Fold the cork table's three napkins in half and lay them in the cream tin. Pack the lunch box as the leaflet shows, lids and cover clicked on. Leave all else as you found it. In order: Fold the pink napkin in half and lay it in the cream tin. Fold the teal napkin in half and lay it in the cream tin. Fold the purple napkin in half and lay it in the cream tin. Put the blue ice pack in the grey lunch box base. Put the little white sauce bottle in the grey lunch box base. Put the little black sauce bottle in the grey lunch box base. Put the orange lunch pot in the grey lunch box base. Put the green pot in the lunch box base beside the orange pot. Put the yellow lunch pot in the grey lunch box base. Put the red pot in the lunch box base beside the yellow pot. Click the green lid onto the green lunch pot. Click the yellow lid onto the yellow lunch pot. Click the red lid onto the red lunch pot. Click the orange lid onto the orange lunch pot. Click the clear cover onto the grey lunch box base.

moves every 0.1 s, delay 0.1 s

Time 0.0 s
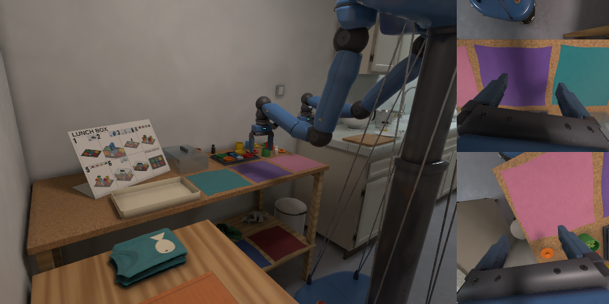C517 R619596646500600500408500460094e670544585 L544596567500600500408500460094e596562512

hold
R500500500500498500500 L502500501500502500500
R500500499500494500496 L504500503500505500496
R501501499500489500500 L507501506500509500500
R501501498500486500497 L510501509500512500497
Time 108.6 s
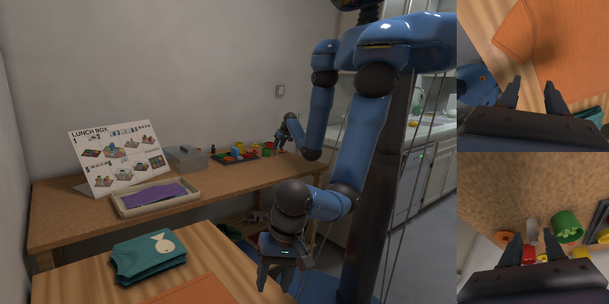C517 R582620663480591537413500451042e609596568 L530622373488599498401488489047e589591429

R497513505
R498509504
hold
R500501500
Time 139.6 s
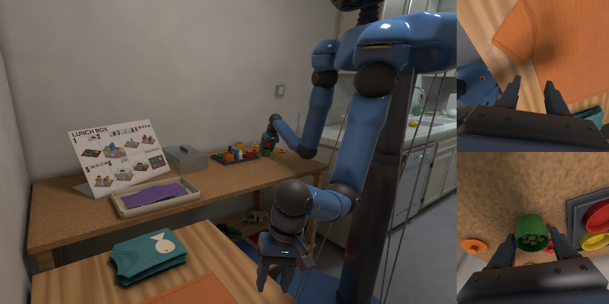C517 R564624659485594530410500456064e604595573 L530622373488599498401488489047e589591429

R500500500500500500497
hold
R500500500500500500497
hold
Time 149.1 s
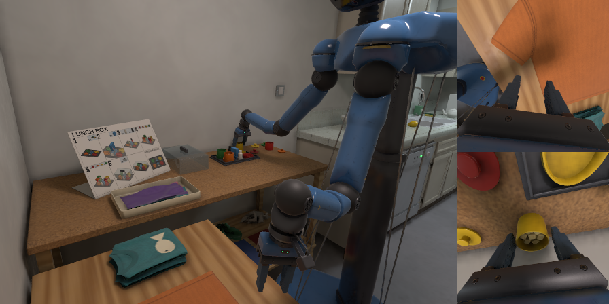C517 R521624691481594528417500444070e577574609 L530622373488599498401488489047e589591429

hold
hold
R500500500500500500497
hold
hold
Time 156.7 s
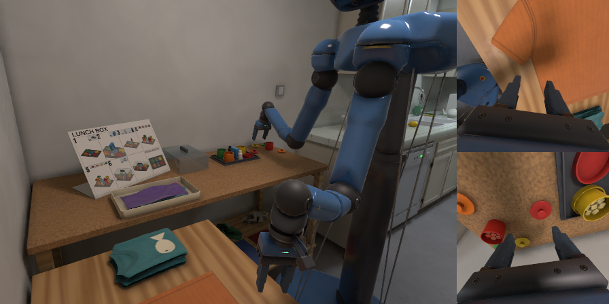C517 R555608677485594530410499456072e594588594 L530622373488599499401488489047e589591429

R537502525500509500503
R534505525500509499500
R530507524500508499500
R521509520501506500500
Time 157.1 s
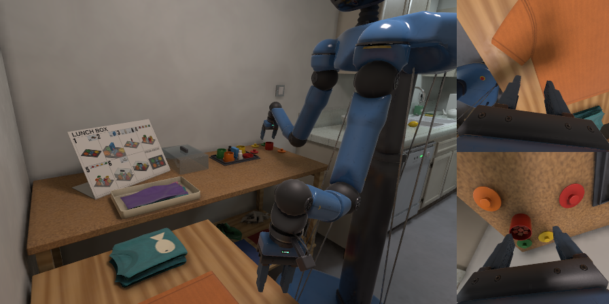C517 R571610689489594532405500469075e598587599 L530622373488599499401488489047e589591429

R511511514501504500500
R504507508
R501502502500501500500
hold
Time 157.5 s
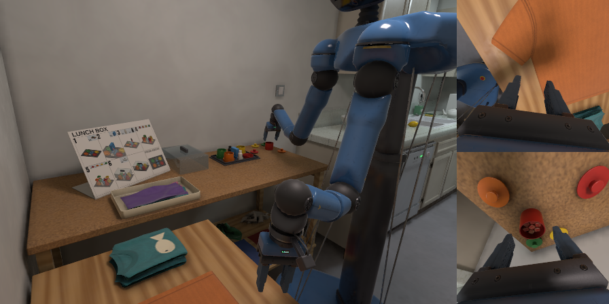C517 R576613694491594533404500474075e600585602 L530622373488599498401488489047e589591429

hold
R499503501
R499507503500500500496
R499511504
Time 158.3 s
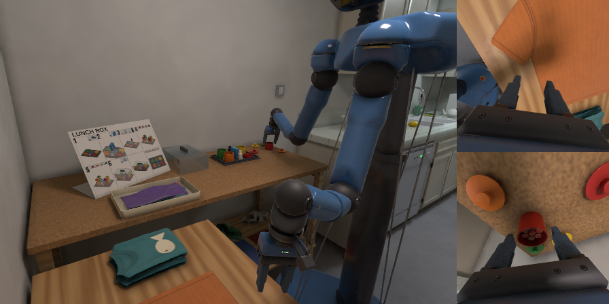C517 R575621697491594533403500474071e599585602 L530622373488599498401488489047e589591429

R499507503
R499504502
R500501500
hold
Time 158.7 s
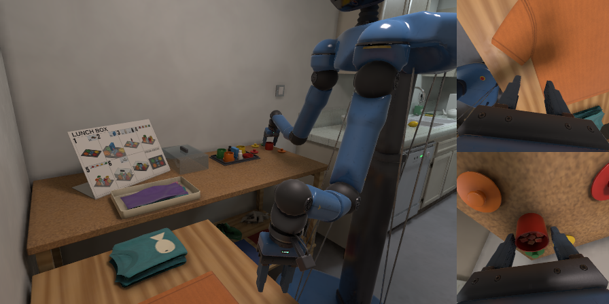C517 R575624698491594532403500474068e599585603 L530622373488599498401488489047e589591429

hold
R500500500500500500497
hold
R500500500
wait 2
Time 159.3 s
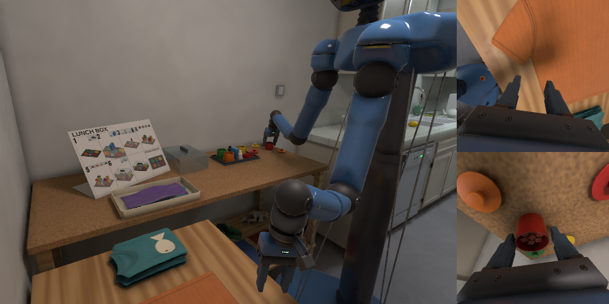C517 R575624698491594532403500474065e599585603 L530622373488599498401488489047e589591429

R500500500500500500497
hold
R500499500500500500497
hold
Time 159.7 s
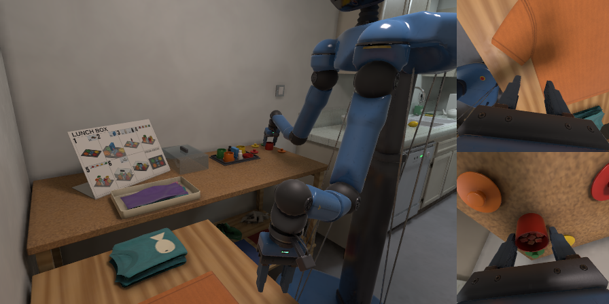C517 R575624698491594532403500474059e599585603 L530622373488599498401488489047e589591429

R500500500500500500497
hold
R500500500500500500497
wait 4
R500492499
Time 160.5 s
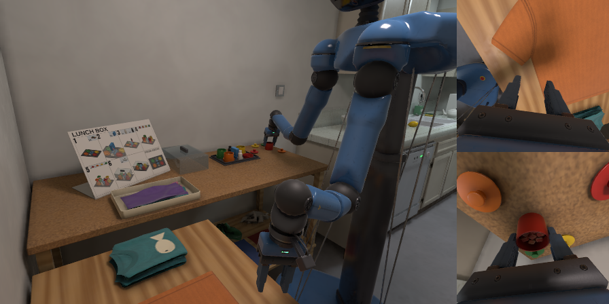C517 R574624698491594533403500474058e599585603 L530622373488599498401488489047e589591429

R499483498
R495478492500498500500
R489478485500495500500
R484483479500494500500
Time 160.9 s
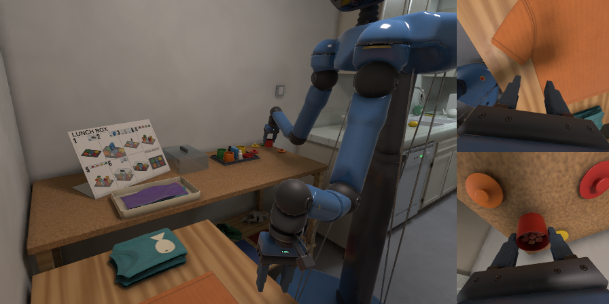C517 R573616695490594532404500472058e599585603 L530622373488599498401488489047e589591429

R481489475500494500500
R480494474500493500500
R480497474499493500500
R480498474499493500500
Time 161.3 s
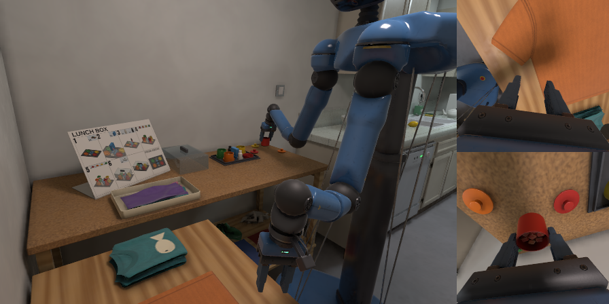C517 R564612684487594531407500462058e597587597 L530622373488599498401488489047e589591429

R480498473500493500500
R480498473500493500500
R479499472500493500500
R479499472500493500500
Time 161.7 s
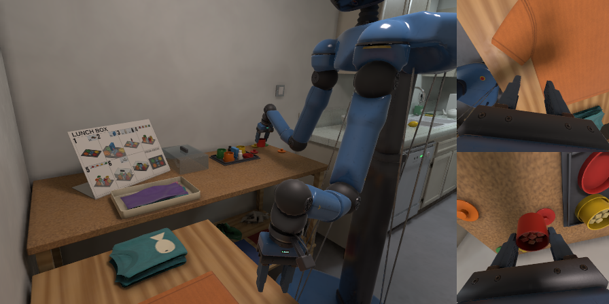C517 R555611672484594530412500452058e596590590 L530622373488599498401488489047e589591429

R479499474500494501500
R478500474499494501500
R478500474499493500500
R478501473500492500500
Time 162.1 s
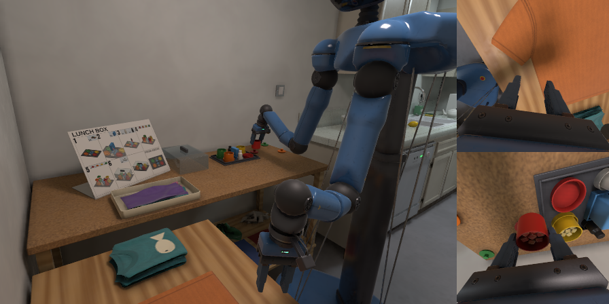C517 R546611660481594528417499444058e595592584 L530622373488599498401488489047e589591429

R478501474500493500500
R479502475500493500500
R480503476500493500500
R485505482500495501500
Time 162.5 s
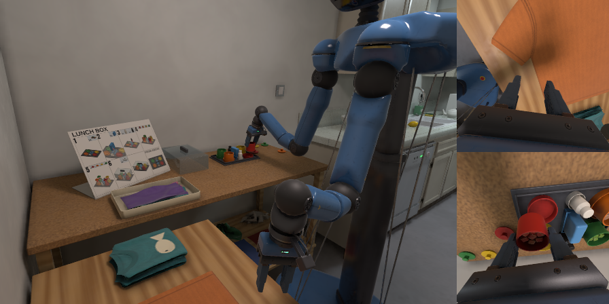C517 R536612648478594526424500435058e595593579 L530622373488599498401488489047e589591429

R490507489499497501500
R495505495499498500500
hold
hold
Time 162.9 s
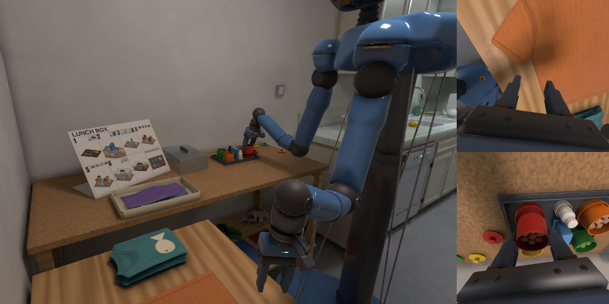C517 R532615644477594524427499432058e595594577 L530622373488599498401488489047e589591429

hold
R501501500
R501503500
R501506500
R501507500
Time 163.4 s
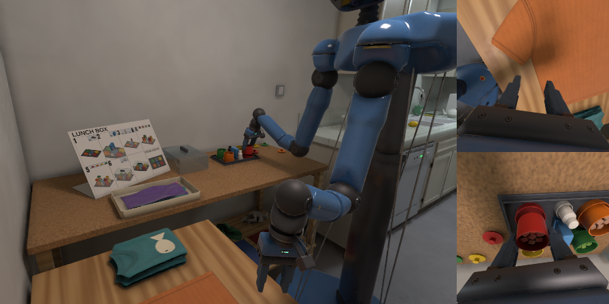C517 R533615644477594524427499432058e595594576 L530622373488599498401488489047e589591429

R501508500
R500508500
R500507500
R500507500
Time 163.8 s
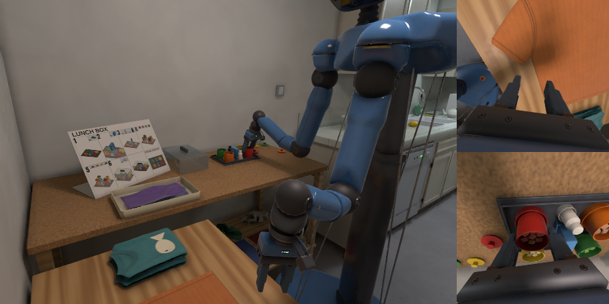C517 R533619644477594524427499432058e596594575 L530622373488599498401488489047e589591429

R500506500
R500504499
hold
R501500500
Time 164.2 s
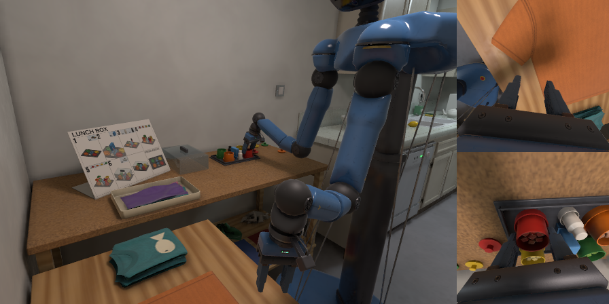C517 R533622644477594524427499432058e597594575 L530622373488599498401488489047e589591429

hold
hold
R500500500
hold
R500500500500500500511
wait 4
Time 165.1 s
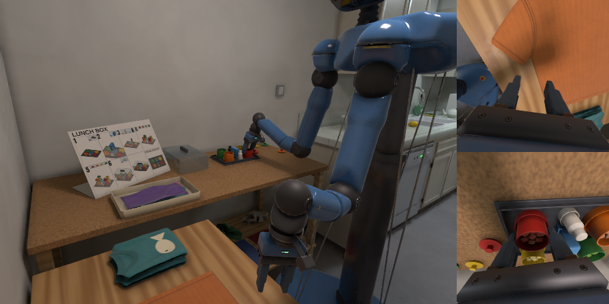C517 R533622644477594524427500432058e597594574 L530622373488599498401488489047e589591429

hold
hold
hold
R502490498
R504480497
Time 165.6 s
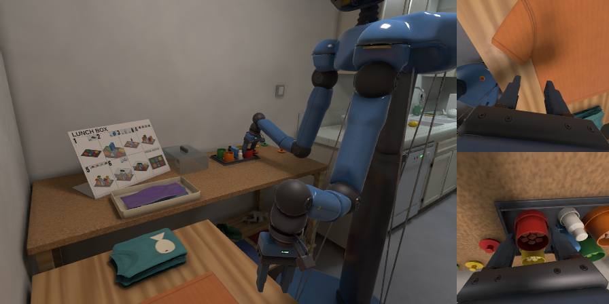C517 R533621644477594524427499432069e597594574 L530622373488599498401488489047e589591429

R506473498500502500500
R508472502500504500497
R516480517500506499500
R523490532499507499500
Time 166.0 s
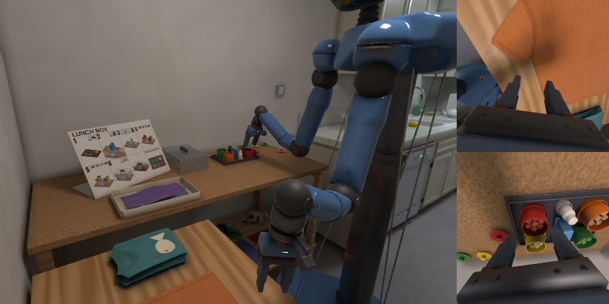C517 R536610644478594525424500435069e596594576 L530622373488599499401488489047e589591429

R524497538499508499500
R522500538499508499497
R520501537499507499500
R519502537499507499497
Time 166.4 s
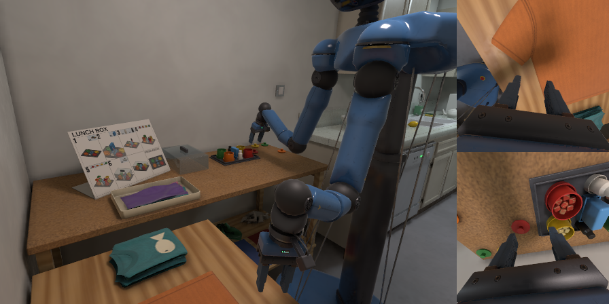C517 R546609661482595526417499444062e594591585 L530622373488599498401488489047e589591429

R518503537499507499500
R517503537499507499497
R517503538499507499500
R516503538499507499497
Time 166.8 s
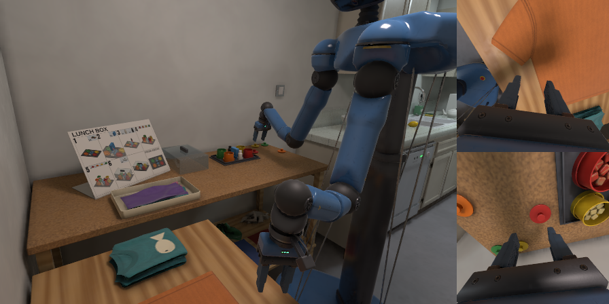C517 R554610678486596525412499453056e593587595 L530622373488599499401488489047e589591429

R516504538499507499500
R517504538499507499497
R517505537499507499500
R517505538499506499497
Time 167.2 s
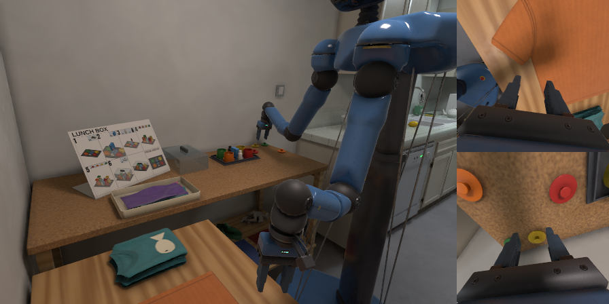C517 R561612695490597524407500463050e593581608 L530622373488599499401488489047e589591429

R516506538499506500500
R515508538499506500497
R513511536499505499500
R510513533499504499497
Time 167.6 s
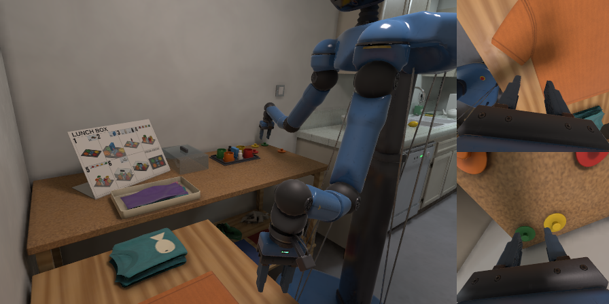C517 R568616712493597522404500472044e593571621 L530622373488599499401488489047e589591429

R506513525499503500500
R502512516500502500500
R501507508
hold
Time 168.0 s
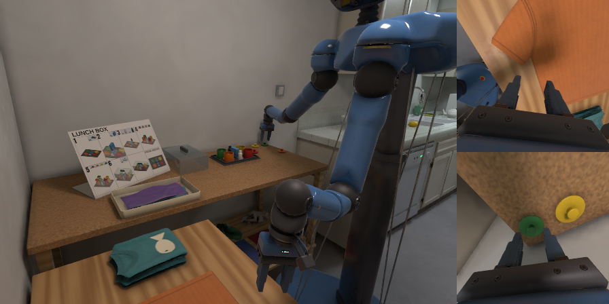C517 R570622722495598521403500476041e593559631 L530622373488599498401488489047e589591429

hold
hold
R499503500500500500497
R499505501
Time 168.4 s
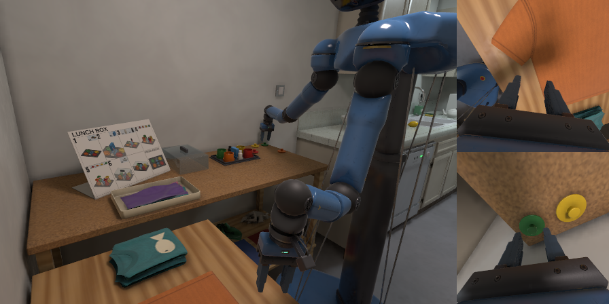C517 R570622722495597522403500476041e593559632 L530622373488599498401488489047e589591429

R500507502
R500509502
R500509502500500500496
R500509502
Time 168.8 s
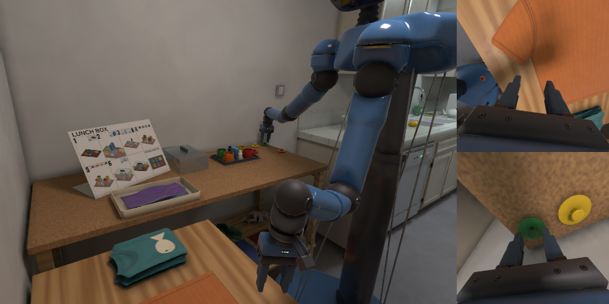C517 R570625723495598521403500476034e592557633 L530622373488599498401488489047e589591429

R500508501
R500504501
R500502501
hold
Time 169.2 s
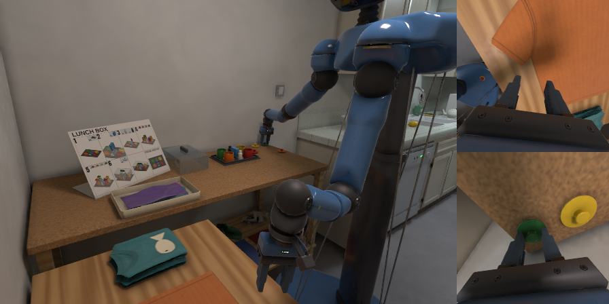C517 R570628723495598521403500476034e592554635 L530622373488599498401488489047e589591429

hold
R500499499500500500494
hold
R500500500
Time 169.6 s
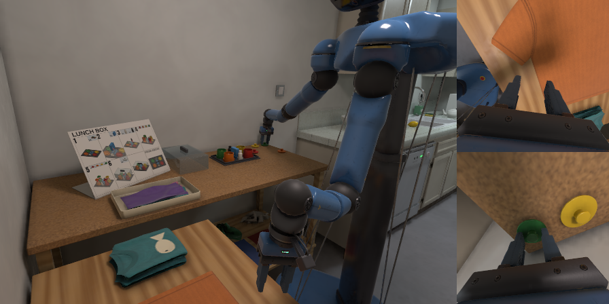C517 R570628723495598521403500476034e592554635 L530622373488599498401488489047e589591429

hold
R500500500500500500494
R500500500
R500500500500500500494
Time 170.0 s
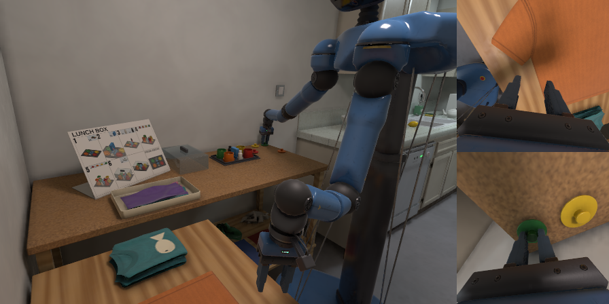C517 R570628723495598521403500476022e592554635 L530622373488599498401488489047e589591429

R500499500
R500499500500500500494
hold
R500500500500500500494
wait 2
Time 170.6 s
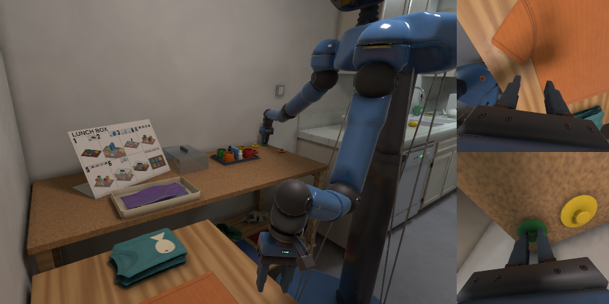C517 R570628723495598521403500476019e592554635 L530622373488599498401488489047e589591429

R500490498
R498479495
R491475487500497500500
R484475478500494500500
